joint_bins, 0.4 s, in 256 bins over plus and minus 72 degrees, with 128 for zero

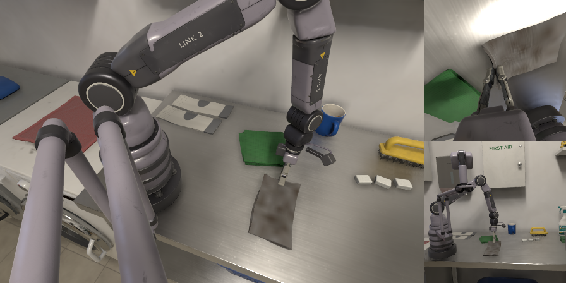R joints 22 56 111 -28 19 51, 350 -178 51, -13 -11 -99, -71 -68 17, 5. Camera 14 -426 569, 30 64 -71, 91 -42 0

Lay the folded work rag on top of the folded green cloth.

128 128 128 128 128 128 0
